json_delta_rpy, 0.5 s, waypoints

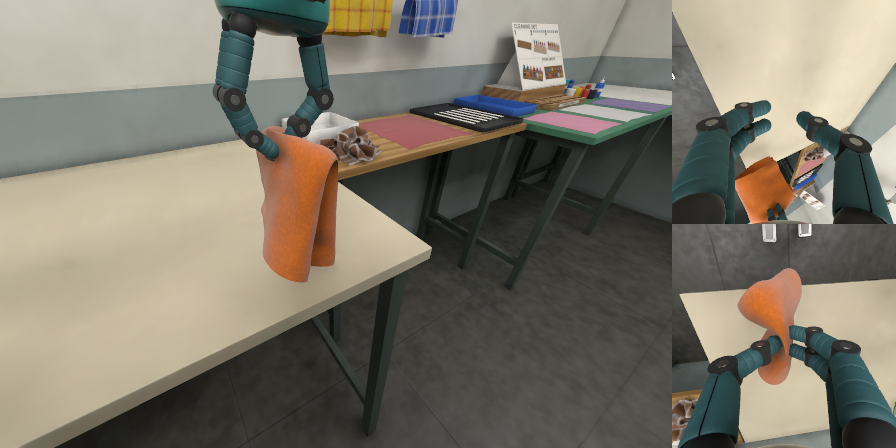R 440 -138 977, 0 11 -99, 0 99 11, 5, tips 0 -10 143, 12 11 145, -12 11 145. L 468 158 934, 46 -29 -84, 88 1 48, 28, tips 0 23 145, 12 -22 147, -12 -22 146. Base. Head -31 34. Camera 184 -47 1060, 70 -43 -57, -52 -85 0

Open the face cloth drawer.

{"right": {"position": {"x": -0.2, "y": 1.0, "z": 0.3}, "rotation": {"roll": -0.1, "pitch": 0.0, "yaw": 0.0}, "grip": 0.00, "thumb": {"thumb_x": 0.0, "thumb_y": 23.3, "thumb_z": -13.3}, "index": {"index_x": 0.0, "index_y": -19.4, "index_z": -9.2}, "middle": {"middle_x": 0.0, "middle_y": -18.3, "middle_z": -8.5}}, "left": {"position": {"x": -0.2, "y": 1.0, "z": 0.1}, "rotation": {"roll": -0.1, "pitch": 0.0, "yaw": 0.0}, "thumb": {"thumb_x": 0.0, "thumb_y": 0.1, "thumb_z": 0.0}, "index": {"index_x": 0.0, "index_y": 0.3, "index_z": -0.1}, "middle": {"middle_x": 0.0, "middle_y": -0.6, "middle_z": 0.1}}, "base": {"forward": -26.3, "left": 60.0, "turn_left": 0.0}}
